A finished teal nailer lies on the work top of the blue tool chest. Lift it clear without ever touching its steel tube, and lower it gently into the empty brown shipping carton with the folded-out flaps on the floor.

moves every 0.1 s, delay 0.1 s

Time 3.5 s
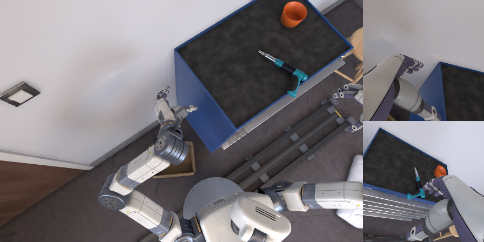C577 R624668297496600502472497596087t515495624i521597626m504598625r488599622l472599605e658688236 L503689312553561559580487441096t515512623i521394624m504394625r487393622l472396602e447714236

R498530544504513509500t500511500i500489500m500488500r500488500l501491503
R498531544504514509500t500512500i500489500m500488500r500488500l500491502
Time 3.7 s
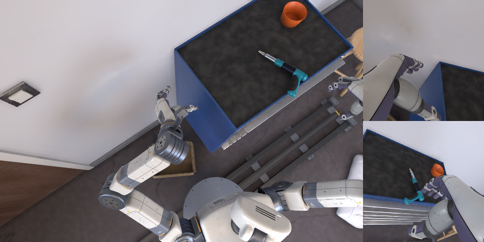C577 R623674307490599505482493598074t515502624i521590626m504592625r488592622l472594607e662691238 L503689312553561559580487441096t515512623i521394624m504394625r487393622l472396602e447714236

R498533543504515509500t500506500i500498500m500499500r500494500
R497533542505515509500t501522498i500490499m500495499r500495500l500494500
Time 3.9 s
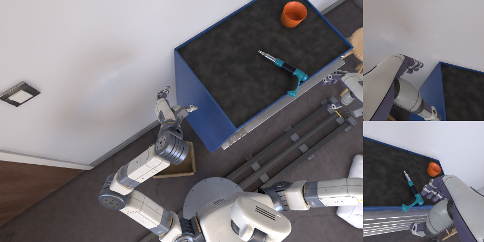C577 R622681316485598509493490599059t515509624i521583626m504584625r488584622l472587609e666694240 L503689312553561559580487441096t515512623i521394624m504394625r487393622l472396602e447714236

R497534541505515509500t500504500i500497500m500498500
R498536540505515509500t501521497i500487499m500491499r500498500
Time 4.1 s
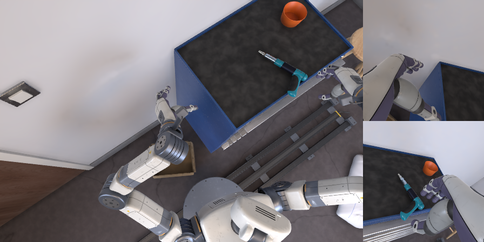C577 R622688325479597514505486599049t515518624i521580625m504584625r488582622l472584609e668696242 L503689312553561559580487441096t515512623i521394624m504394625r487393622l472396602e447714236

R498537538505515509500t499492500i500502500m500498500
R498537536505516510500
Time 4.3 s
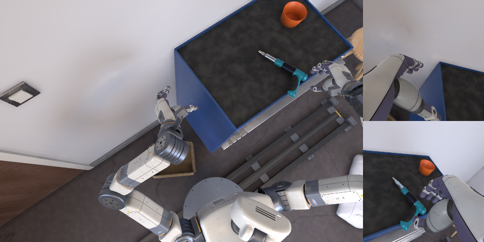C577 R621696334475595520517484597038t516524623i521575625m504580625r488581622l473583609e670699244 L503689312553561559580487441096t515512623i521394624m504394625r487393622l472396602e447714236

R498537534504516510500t499488501
R498537532504516510500
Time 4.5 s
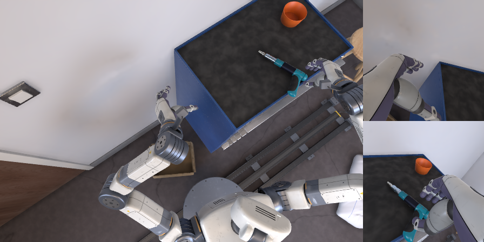C577 R620703342471592526529482594048t515516624i521579625m504580625r488581622l473583609e672700245 L503689312553561559580487441096t515512623i521394624m504394625r487393622l472396602e447714236

R498534527504514509500e498499504
R499530522504513508500
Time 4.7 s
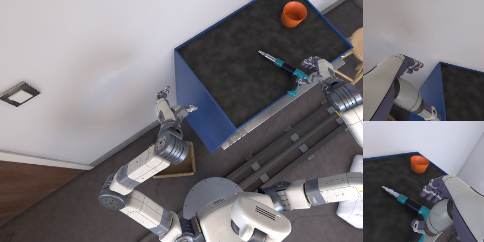C577 R620711349468589532541482590052t515514624i521580625m504581625r488581622l473583609e672701247 L503689312553561559580487441096t515512623i521394624m504394625r487393622l472396602e447714236

R499524516503511506500
R499520513503508505500
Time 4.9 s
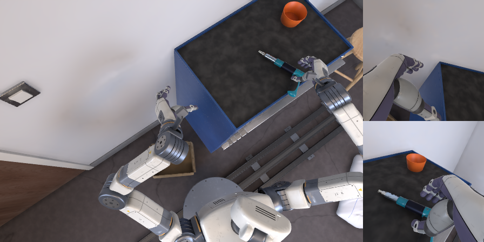C577 R620717353466586538550482585052t515514624i521580625m504581625r488581622l473583609e671701248 L503689312553561559580487441096t515512623i521394624m504394625r487393622l472396602e447714236

R499511507
R500504502500502501500
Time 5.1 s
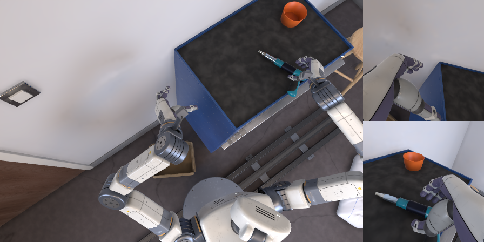C577 R619721356465584541554482582052t515514624i521580625m504581625r488581622l473583609e671700249 L503689312553561559580487441096t515512623i521394624m504394625r487393622l472396602e447714236

hold
hold
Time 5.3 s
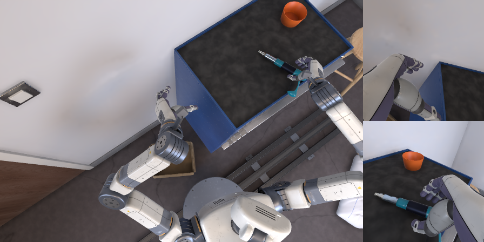C577 R619721356465584541555483582052t515514624i521580625m504581625r488581622l473583609e670700249 L503689312553561559580487441096t515512623i521394624m504394625r487393622l472396602e447714236

R499502508t500503500i500497500m500497500r500497500l500497500
R498505517t501508500i500496500m500499500
